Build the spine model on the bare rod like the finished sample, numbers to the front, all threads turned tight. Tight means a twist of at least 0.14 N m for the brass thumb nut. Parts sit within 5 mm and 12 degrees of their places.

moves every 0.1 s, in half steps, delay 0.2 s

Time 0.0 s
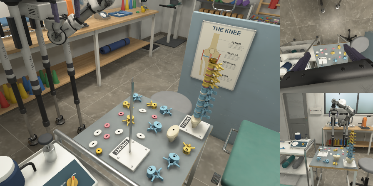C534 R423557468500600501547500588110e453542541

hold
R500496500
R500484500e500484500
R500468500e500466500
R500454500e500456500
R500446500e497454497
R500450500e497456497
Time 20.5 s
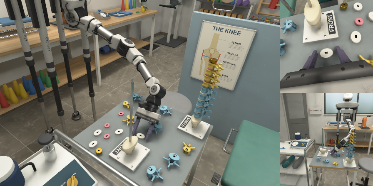C534 R506673408465573441414500551055e484605519

R500500500500500500494
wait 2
R500476500500498500500
R500452500500494500500
R498434499500484500500
R494428500500472500500
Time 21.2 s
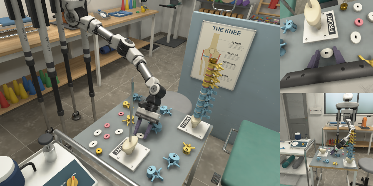C534 R506669408466573441413500550043e486603522

R489424502498466499500
R484424503498464499500
R482424502499464502500
R480424502499464502500
R482426502499464502500
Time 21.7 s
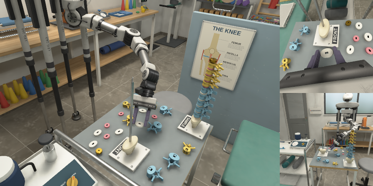C534 R503650408484573434403501524043e495588535

R483426500499464502500e509410510
R487424500499464502500e501418503
R490422499500464500500e497426497
R492424497500464500500
R495424496499462502500
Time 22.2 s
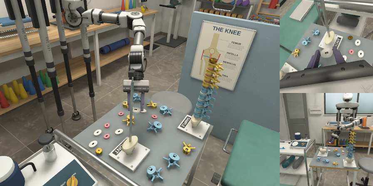C534 R499630409506573432400500492043e496565538

R500422494499462502500
R503422492500464500500
R503422491500464500500
R506424489500464500500
R508424488500464500500
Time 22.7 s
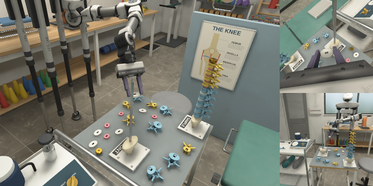C534 R499610408528573438409500459043e493551533

R511426487500464500500
R512426485500464500500
R510426482500464500500e477484450
R510430478500464500500e475490445
R510438476500468500500e469484443
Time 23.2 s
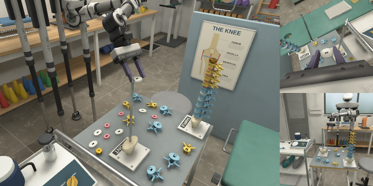C534 R502589404547573451427500431043e487542522

R508446477498478499500e476492454
R504462482498488499500e488510468
R503482491e496512482
hold
hold
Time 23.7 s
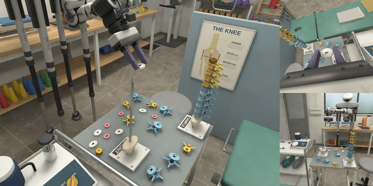C534 R503576399556573461443500418043e482542511

hold
R489500475
R480500449
R473500436
R476500441
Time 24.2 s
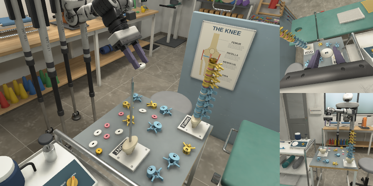C534 R502575395556573461443500418043e480543506

R481502457
R488504473
R496508488
R499512497
R502516501
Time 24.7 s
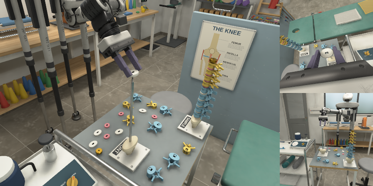C534 R497576383556573461443500418043e473544496

R500516500
hold
R500502500
hold
hold
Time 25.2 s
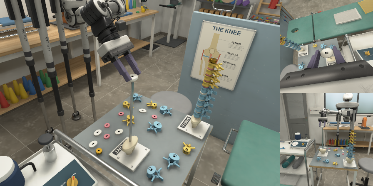C534 R497579383556573461443500418043e474546496

R500522500
R500548500
R502576501
R500592500
R501602498
R501604498
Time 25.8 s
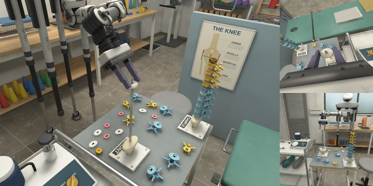C534 R497591383556573461443500418043e476552496

R500606500
R500606500
R500606500
R500606500
R500606500
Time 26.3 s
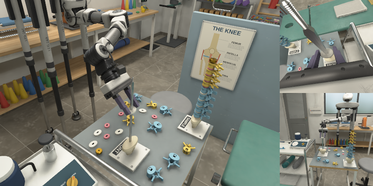C534 R497619383556573461443500418043e477566495

R500604500
R500592500
R500578500500500500500
R502560501
R500542500500500500514
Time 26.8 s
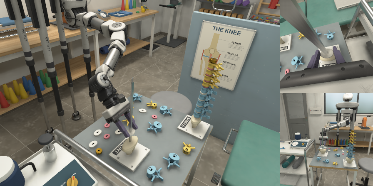C534 R497646383556573461443500418043e475580493

R500520500
hold
hold
hold
hold
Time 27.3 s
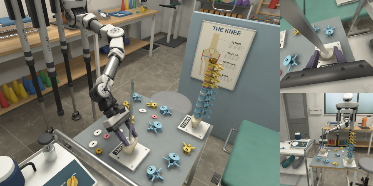C534 R497653383556573461443500418056e474583492

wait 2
R481494512
R461488529
R446480547505500504500e525472526
R441478562508500509500e529466531
R441478579511500517500
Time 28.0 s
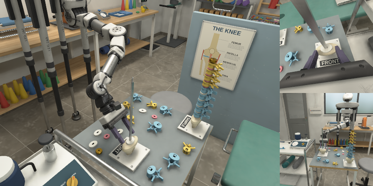C534 R490651389555574462443500418057e478580496

R444478589514500522500
R447480594517500525500
R449480594517500525500
R449482594517498523500
R448482596517498523500
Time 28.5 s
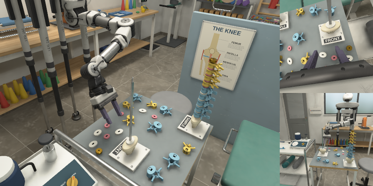C534 R475645412541587471443499418057e488573510

R448482596517500525500
R448482596517500525500
R448482596517500525500
R448484596517500523500
R447488598517500523500
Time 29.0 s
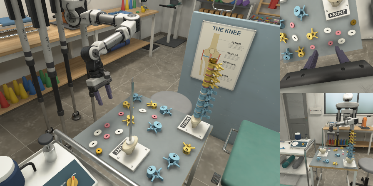C534 R462640438522596485443500417057e494570525

R448490596515500524500
R452496589514500522500
R459502577512500519500
R470510555510500514500
R482516534
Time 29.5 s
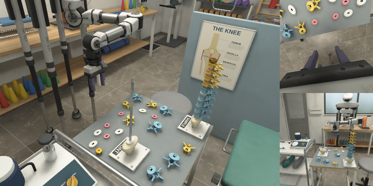C534 R450638462503600497443500418057e497572540

R490514516503500503500
hold
hold
hold
B503500500
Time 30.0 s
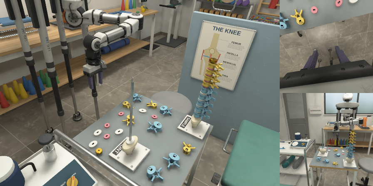C534 R447640467500600500443500418057e497573542

B512499500
B525498500
B538498500
B549497500
B557497500
B562497501
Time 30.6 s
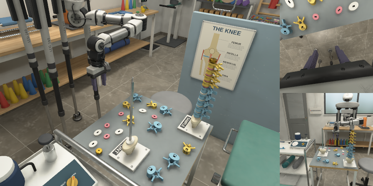C534 R457640459500600500443500418057e509573533

B564497501
B563496500
B559496500
B552497500
B542498500
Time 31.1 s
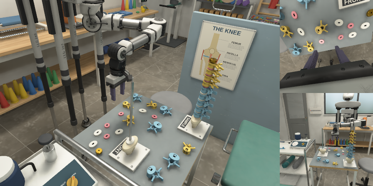C534 R483640439500600500443500418057e536573513

B530499500
B517499500
hold
hold
hold
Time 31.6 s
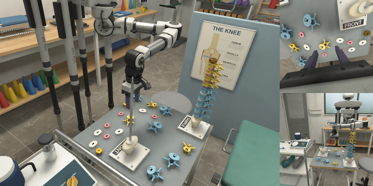C534 R497640429500600500443500418057e547573504

hold
hold
hold
hold
R522506486500500500503
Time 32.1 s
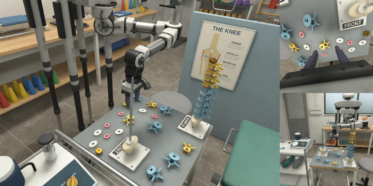C534 R497640429500600500443500418057e547573505

R544514471
R564520454
R576524444
R582528435500502500503
R579530430
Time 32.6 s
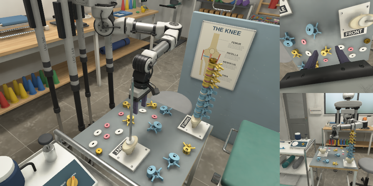C534 R509644420500600500443500417060e546575502

R572530421
R565528415
R553524406
R539520399
R518516392499502497500
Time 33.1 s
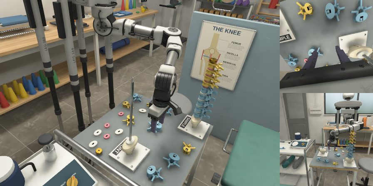C534 R527652398499600501443500418060e543579486

R502512391
R478508393
R460512400
R450526419
R450540443
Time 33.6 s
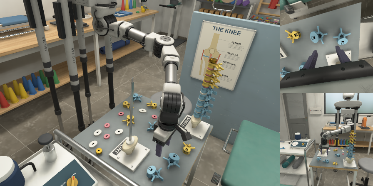C534 R526655371500600501442501418060e528582460

R467546467
R484544486498502499500
R495526496
R498508499498500499500
hold
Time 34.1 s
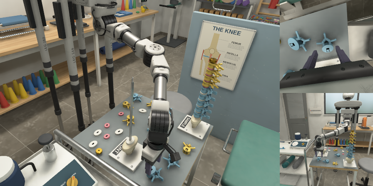C534 R518666363500600501441500419060e520587451

R500500500
R500504500
R496518499
R495534496
R495536496
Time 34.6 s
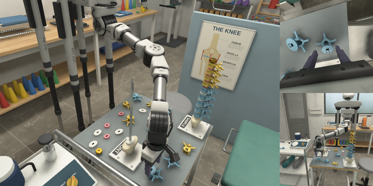C534 R518667362500600500442500419060e520588451

R498526499
R500514500
R500504500
hold
R500500500500500500478
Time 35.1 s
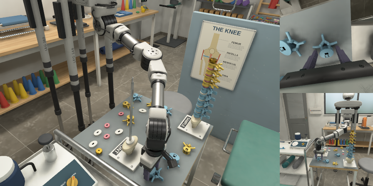C534 R518673362500600500442500419060e518591450

R500500500
hold
hold
hold
R500500500500500500492
hold
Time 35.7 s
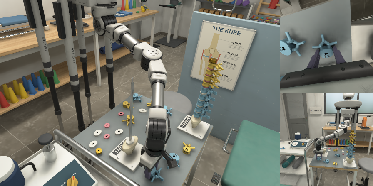C534 R518673362500600500442500419042e518591450

hold
R500474500
R502452505
R512450532
R523466563500498500500
R531484587e570494585
R534496598
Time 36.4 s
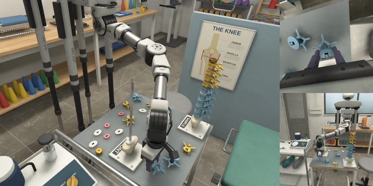C534 R520664368501600499442500418042e526586458

R537500602
R537500602502498501500
R536502603
R536504599
R526520577
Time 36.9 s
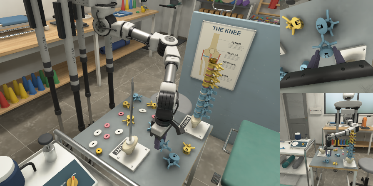C534 R530663395501600499443500418042e541585484

R517538548
R509546524
R504542508500500500517
R500524500
hold
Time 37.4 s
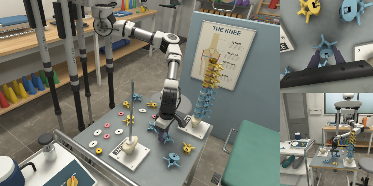C534 R534672407500600500443500418042e543588494

hold
hold
hold
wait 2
R500476500
R499454502500504500509
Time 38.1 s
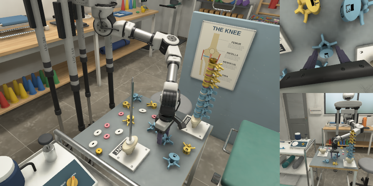C534 R534673407500600500443500418059e543589494

R499448508502522501500
R497456514502546501500
R496468518500566500500
R494480523500576500500
R493488525502580501500e505490527
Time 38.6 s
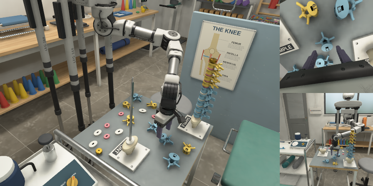C534 R533662409500600500426500433068e545582497

R493490525502580501500
R495494528502580501500
R494496530500582500500
R494498530500582500500
R493500527500582500500
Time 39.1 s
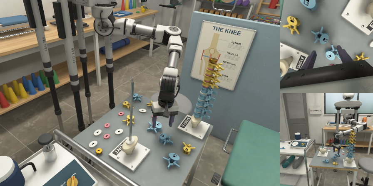C534 R532659416500600500400500501068e546578504

R493504527502580501500
R493508527502580501500
R496512524502582501500
R497518522500578500500
R497524516500556500500
